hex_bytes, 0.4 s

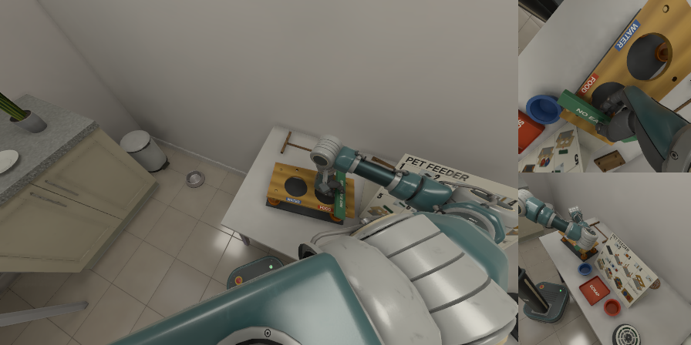R 289 593 261, 81 54 -21, -53 84 14, 13, tips 15 31 125, 24 58 126, 6 59 126, -10 40 66, -22 39 60. Base. Camera 725, 0 86 50, 100 0 0

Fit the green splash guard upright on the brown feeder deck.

7FE8027EB800800800FFF80183F7EC7FC7C67EF8017DF7ED800800800800800800800800800
